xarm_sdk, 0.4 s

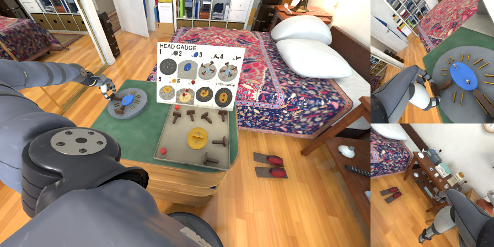R 539 -211 294, 0 0 -100, 80 -60 0, 96, tips 15 -12 123, 21 106 124, 4 106 125, -13 107 122, -28 104 102. L 327 757 46, 0 0 -100, -87 -50 0, 23, tips 15 -21 124, 15 -73 125, 6 -45 63, -10 -42 56, -22 -41 51. Base. Camera 109 50 553, 49 41 -77, 64 -77 0
right.set_servo_cartesian([539.3, -211.3, 294.0, -179.8, 0.2, 52.9])
right.set_gripper_position(850)
right.move_thumb(14.9, -12.0, 123.1)
right.move_index(21.1, 105.7, 124.2)
right.move_middle(3.9, 106.3, 125.3)
right.move_ring(-12.5, 106.7, 121.6)
right.move_little(-28.2, 104.4, 102.2)
left.set_servo_cartesian([326.7, 757.2, 46.0, -179.8, 0.0, -60.1])
left.set_gripper_position(204)
left.move_thumb(15.4, -20.5, 124.3)
left.move_index(15.5, -72.6, 125.1)
left.move_middle(6.4, -44.5, 62.9)
left.move_ring(-10.3, -41.8, 56.1)
left.move_little(-21.7, -41.2, 51.4)
base.move(0.0, 0.0, 0.0)

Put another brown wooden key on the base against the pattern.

right.set_servo_cartesian([539.4, -211.5, 293.9, -179.8, 0.2, 52.9])
left.set_servo_cartesian([329.9, 751.3, 44.1, -179.8, 0.0, -60.0])
left.set_gripper_position(71)
left.move_thumb(16.3, -32.1, 122.3)
left.move_index(16.6, -61.7, 123.1)
left.move_middle(6.4, -44.6, 62.8)
left.move_ring(-10.5, -42.0, 55.7)
left.move_little(-20.9, -40.3, 52.2)
